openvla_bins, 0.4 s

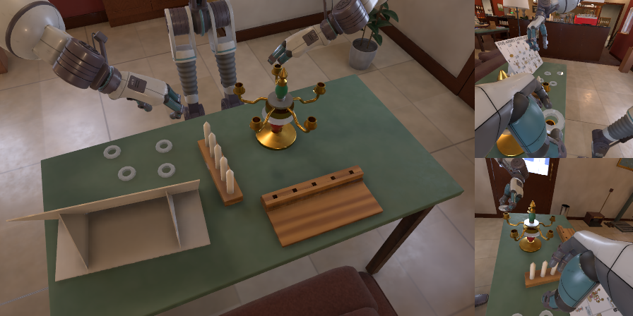R -209 -135 967, 7 32 94, 98 15 -12, 53, tips 22 21 153, 34 94 155, 9 95 155. L 140 -334 1173, -43 19 88, 72 -53 46, 30, tips 25 -24 136, 24 -92 137, 8 -56 78. Base. Camera 941, 0 -62 -79

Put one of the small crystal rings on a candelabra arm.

128 128 128 128 128 128 115 128 128 128 128 128 128 128 128 128 125 137 133 128 128 128 31 128 128 128 128 128 128 128 128 128 128 128 128
